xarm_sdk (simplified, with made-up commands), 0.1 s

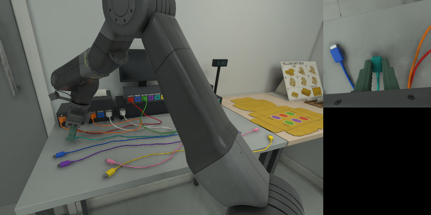R 563 387 834, 3 34 -94, 100 -8 0, 15. Base. Camera -60 241 1195, 87 -31 -39, -32 -95 3
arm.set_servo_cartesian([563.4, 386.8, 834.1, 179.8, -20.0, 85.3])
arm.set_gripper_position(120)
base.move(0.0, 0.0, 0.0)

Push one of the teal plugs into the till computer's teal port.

arm.set_servo_cartesian([569.4, 364.3, 873.1, 179.9, -20.0, 78.3])
arm.set_gripper_position(0)
base.move(-0.1, 0.0, 0.0)
